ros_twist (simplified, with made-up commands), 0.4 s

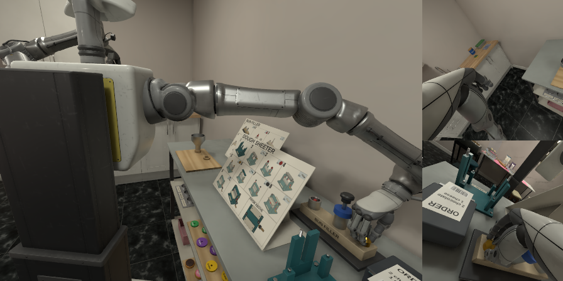R -8 -815 71, -1 1 -100, -18 98 1, 18, tips 16 33 134, 26 68 135, 7 66 135, -11 46 60. L 592 247 522, 0 0 -100, -100 0 0, 104, tips 9 10 133, 25 -112 135, 7 -113 135, -11 -113 131. Base. Camera -494 -376 491, 96 6 -29, 7 -100 4

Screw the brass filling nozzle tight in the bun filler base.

right_twist: {linear: {x: 0.000, y: -0.001, z: 0.002}, angular: {x: 0.00, y: 0.00, z: -0.14}}
right_gripper: {position: 0.003}
right_thumb: {thumb_x: 0.001, thumb_y: 0.007, thumb_z: -0.004}
right_index: {index_x: 0.000, index_y: -0.005, index_z: -0.001}
right_middle: {middle_x: 0.001, middle_y: -0.001, middle_z: -0.002}
right_ring: {ring_x: 0.000, ring_y: 0.000, ring_z: 0.000}
left_twist: {linear: {x: 0.000, y: 0.000, z: 0.000}, angular: {x: 0.00, y: 0.00, z: 0.00}}
left_gripper: {position: 0.104}
left_thumb: {thumb_x: 0.000, thumb_y: 0.000, thumb_z: 0.000}
left_index: {index_x: 0.000, index_y: 0.000, index_z: 0.000}
left_middle: {middle_x: 0.000, middle_y: 0.000, middle_z: 0.000}
left_ring: {ring_x: 0.000, ring_y: 0.000, ring_z: 0.000}
cmd_vel: {linear: {x: 0.000, y: 0.000}, angular: {z: 0.000}}
